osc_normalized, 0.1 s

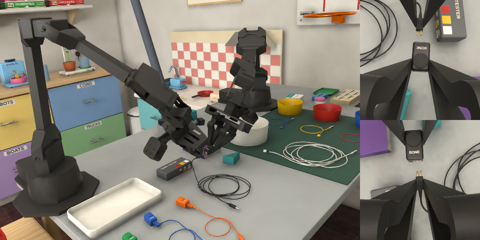R 287 -162 61, -6 48 -87, 98 -15 -15, 7. L 293 -99 63, -20 -46 -86, -98 13 16, 17. Camera 841 -723 436, -70 64 -33, 69 72 -8

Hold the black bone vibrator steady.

[0.000, 0.000, 0.000, 0.003, 0.001, -0.004, 1.00, 0.000, 0.000, 0.000, 0.000, 0.000, 0.000, 0.79]
